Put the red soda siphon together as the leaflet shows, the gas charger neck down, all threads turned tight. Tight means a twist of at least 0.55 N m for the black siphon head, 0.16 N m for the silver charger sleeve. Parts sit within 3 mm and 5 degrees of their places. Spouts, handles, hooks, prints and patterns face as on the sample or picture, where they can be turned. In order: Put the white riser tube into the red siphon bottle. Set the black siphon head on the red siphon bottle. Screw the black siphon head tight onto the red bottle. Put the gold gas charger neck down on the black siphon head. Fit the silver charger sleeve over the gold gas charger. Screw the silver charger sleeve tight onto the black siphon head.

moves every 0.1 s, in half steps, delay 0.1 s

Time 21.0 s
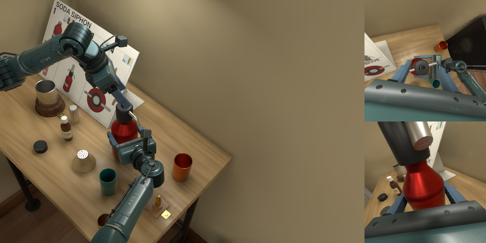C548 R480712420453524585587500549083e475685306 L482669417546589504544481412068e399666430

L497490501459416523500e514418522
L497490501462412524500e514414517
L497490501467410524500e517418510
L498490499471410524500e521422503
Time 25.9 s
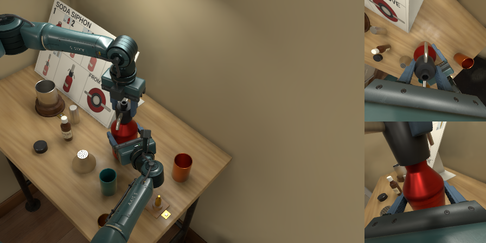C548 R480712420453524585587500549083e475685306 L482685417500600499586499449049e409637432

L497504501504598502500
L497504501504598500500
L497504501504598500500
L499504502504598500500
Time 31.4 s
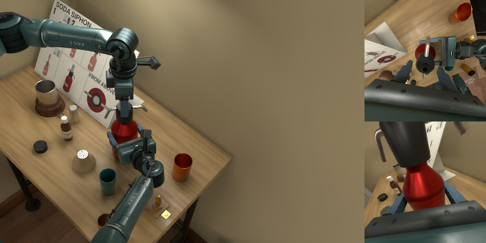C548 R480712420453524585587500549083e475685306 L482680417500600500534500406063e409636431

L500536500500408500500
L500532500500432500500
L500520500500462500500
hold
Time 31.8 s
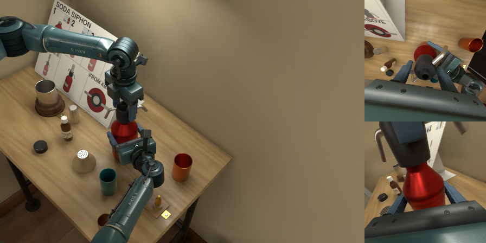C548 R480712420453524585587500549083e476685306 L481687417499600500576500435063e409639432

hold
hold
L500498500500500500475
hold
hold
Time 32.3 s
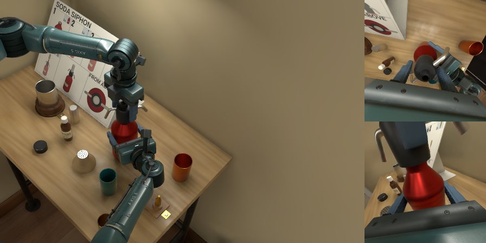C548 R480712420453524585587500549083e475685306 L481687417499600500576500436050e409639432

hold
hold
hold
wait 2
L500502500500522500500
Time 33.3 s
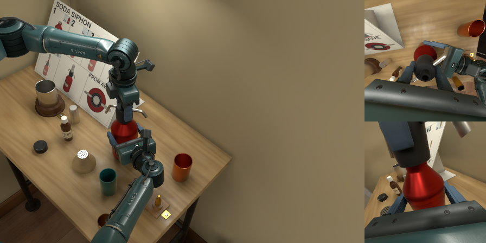C548 R480712420453524585587500549083e475685306 L481687417500600500532500405049e409639432

L500504500500598500500
L500504500502598501500
L500504500502598501500
L500504500502598501500
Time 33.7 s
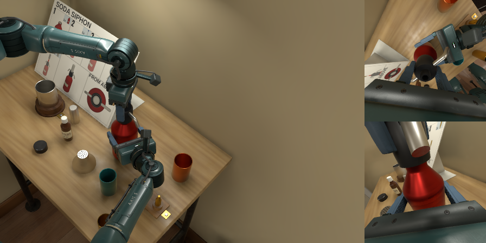C548 R480712420453524585587500549083e475685306 L481687417500600500462500408049e409639432

L500504500502598501500
L500504500502598501500
L500504500502598501500
L500504500502600501500
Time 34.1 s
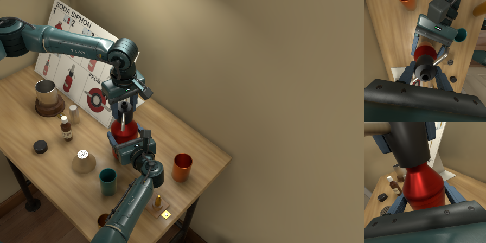C548 R480712420453524585587500549083e475685306 L482687417500600499411500455049e409639432

L500504500502598501500
L500502500502598501500
L498502499503600499500
L498504499503598499500
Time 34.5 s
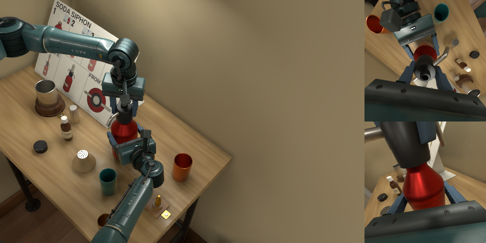C548 R480712420453524585587500549083e475685306 L482687417500600499403500525049e409639432

L500504500503598499500
L500504500502598501500
L500504500502598501500
L500502500503598499500
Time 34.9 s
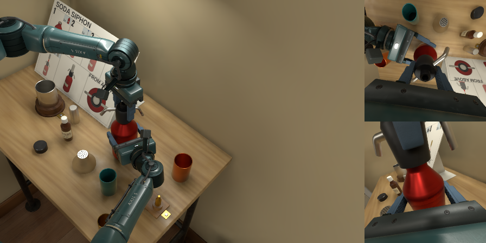C548 R480712420453524585587500549083e475685306 L482687417499600499443500582049e409639432

L500504500503598499500
L500504500503576499500
L500504500501538498500
hold
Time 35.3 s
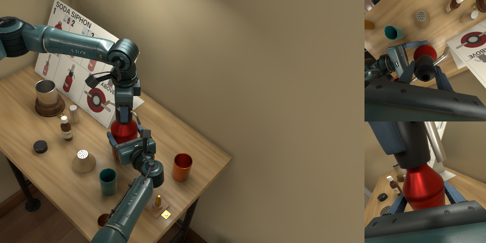C548 R480712420453524585587500549083e475685306 L482687417499600499492501600049e409639432

hold
L500500500500500500500
hold
hold
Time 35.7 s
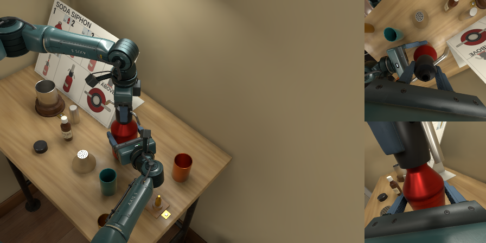C548 R480712420453524585587500549083e476685306 L482687417499600499492501600049e409639432

hold
L500500500
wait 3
L500500500500500500514
hold
hold
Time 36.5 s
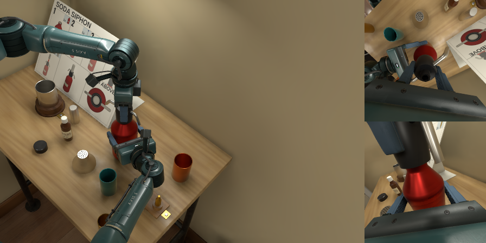C548 R480712420453524585587500549083e476685306 L482687417499600499492501600058e409639432

hold
hold
hold
L500486500501492498500
L498472499501480498500
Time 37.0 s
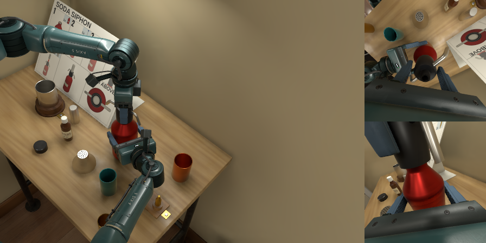C548 R480712420453524585587500549083e476685306 L482686417500600499490501600063e409639432

L498464499501470498500
L499468502500460500500
L499480502500434500500
L500492500500408500500
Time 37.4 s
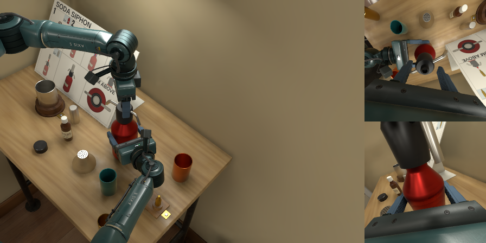C548 R480712420453524585587500549083e476685306 L481680417500600500459500591063e409636432

L500498500500396500500
L500500500498394499500
L500502500498390499500
L500502500498392499500
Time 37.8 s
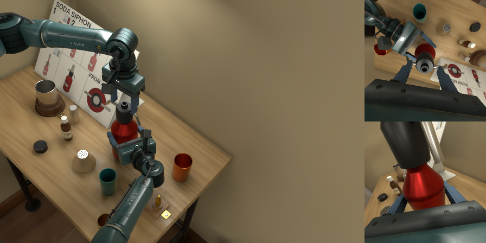C548 R480712420453524585587500549083e476685306 L481680417500600500407500536063e409636432

L500500500500394500500
L500500500500394500500
L500500500498392499500
L500500500498392499500
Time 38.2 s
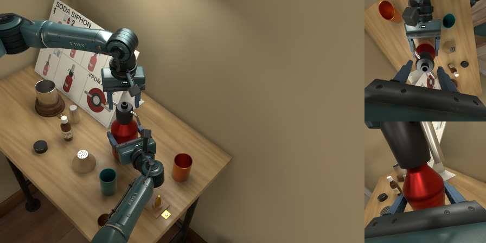C548 R480712420453524585587500549083e476685306 L481680417500600500409500459063e409637432

L500500500500394500500e500496500
L501500498500394500500
L501500498501392498500
L500500500499392497500
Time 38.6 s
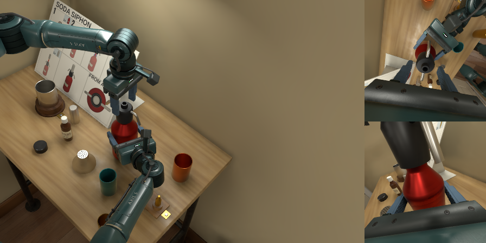C548 R480712420453524585587500549083e475685306 L481680417500600500465500406063e409636431

L499498502498394499500
L499500502498392499500
L500500500500392500500
L500500500500392500500e498496499
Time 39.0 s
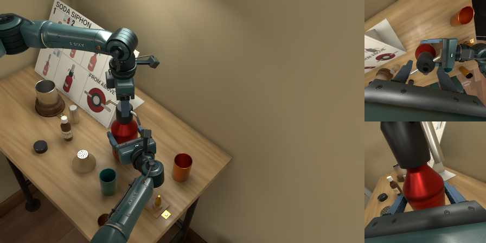C548 R480712420453524585587500549083e475685306 L481680417500600500542500409063e409637432

L500500500498394499500
L500500500498392499500
L500500500498392499500
L500500500500392500500
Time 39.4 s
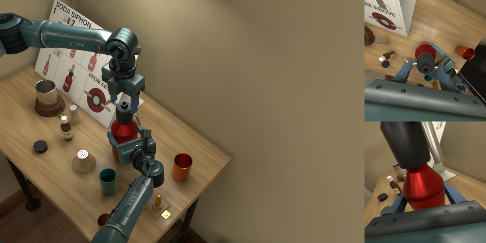C548 R480712420453524585587500549083e475685306 L481680417500600500593499464063e409637432

L500500500500392500500
L501502498498392499500
L501516498498390499500
L500530500498394499500
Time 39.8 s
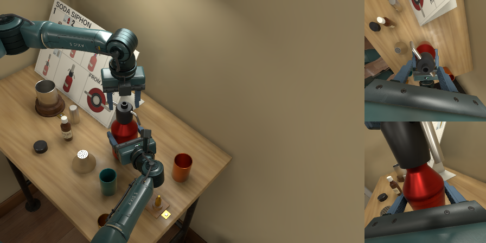C548 R480712420453524585587500549083e475685306 L482681417501600500591500542063e409638432

L499536502500410500500
L500532500500432500500e497510501
L500518500500462500500e497502501
L500506500
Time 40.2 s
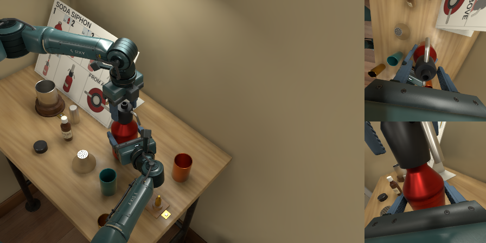C548 R480712420453524585587500549083e476685306 L481687417500600500559500581063e409640432

hold
hold
L500500500500500500475
hold
hold
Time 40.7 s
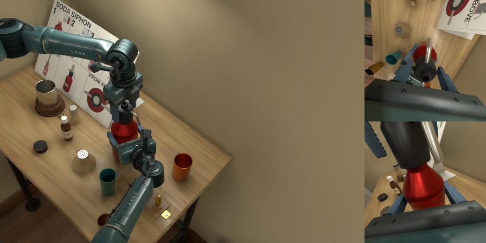C548 R480712420453524585587500549083e476685306 L481687417500600500558500581058e409640432

hold
hold
hold
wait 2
L500500500500522500500
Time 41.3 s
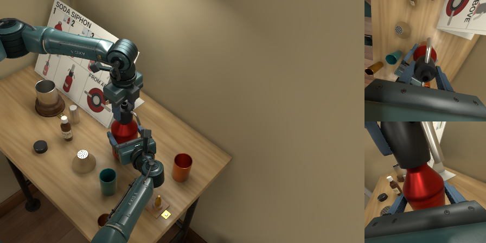C548 R480712420453524585587500549083e475685306 L482687417500600500558500581049e409640432

L500502500500558500500
L500504500500586500500
L500506500500594500500
L500506500502594501500
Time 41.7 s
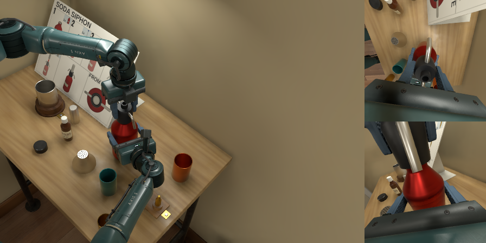C548 R480712420453524585587500549083e475685306 L482687417501600500591500541049e409640432

L498504499502594501500
L498504499502594501500
L498504499502594501500
L500504500502594501500
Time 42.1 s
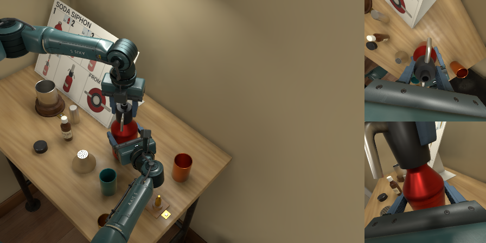C548 R480712420453524585587500549083e475685306 L482687417501600499596499473049e408640432

L500504500504596502500
L499504502504596502500
L497504501504594500500
L497504501504594500500
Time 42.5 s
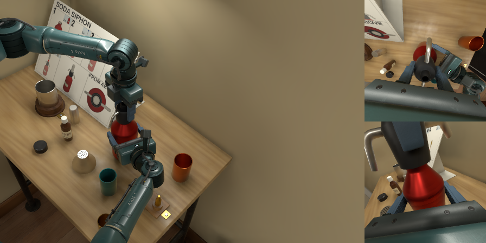C548 R480712420453524585587500549083e475685306 L482687417500600499557499418049e408640432

L499504502504594500500
L499504502504594502500
L499504502504594500500
L499504502504594500500
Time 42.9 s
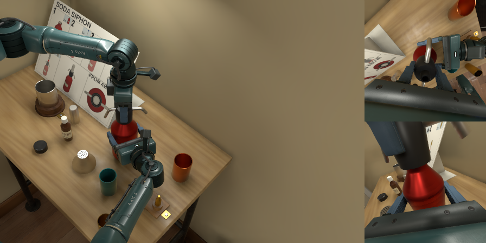C548 R480712420453524585587499549083e475685306 L482687417500600499483499402049e409640432

L499504502504594500500
L498504504504596500500
L500504504503596499500
L500502504503596497500
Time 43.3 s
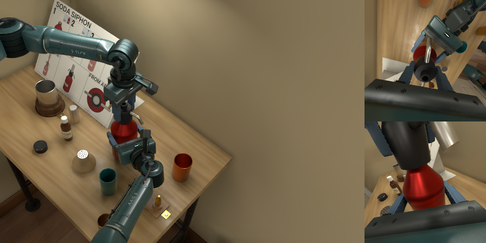C548 R480712420453524585587500549083e476685306 L481687417499600498429498430049e409640432

L501502503503594497500
L501502503503594497500
L501502503503594497500
L501502503503594497500
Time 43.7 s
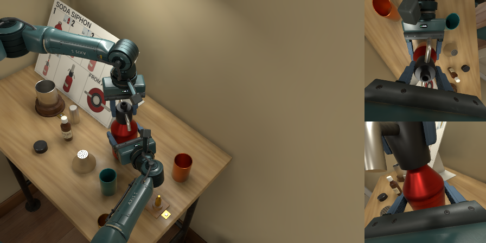C548 R480712420453525585587500549083e476685306 L481688417499600499400499490049e409639432

L501502503503596497500
L501502503502596496500
L501502503502594496500
L502504501502596496500
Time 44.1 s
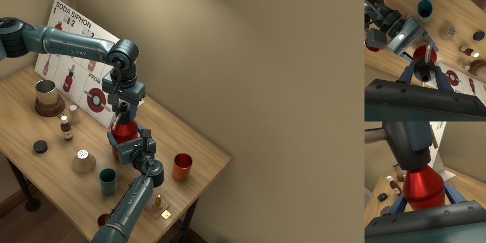C548 R480712420453525585587500549083e476685306 L481688417499600500423499563049e409639432

L502504501502596496500
L502502501502594496500
L502502501501594498500
L502502501501580498500
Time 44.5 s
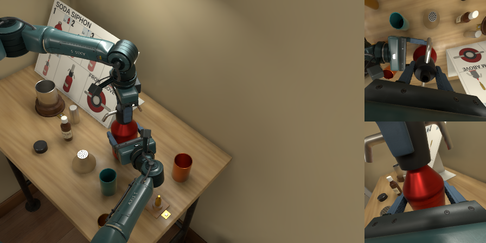C548 R480712420453524585587500549083e476685306 L481688417499600500473500596049e409639432

L502502501499546497500
hold
hold
L500502500499500497514
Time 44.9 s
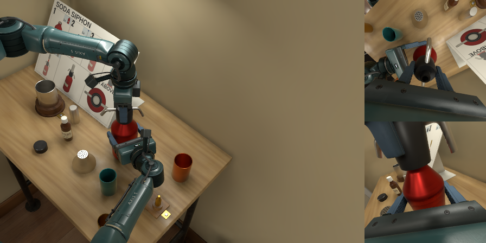C548 R480712420453524585587500549083e476685306 L481688417500600500492500600049e409639432

hold
hold
hold
L501500498500500500500
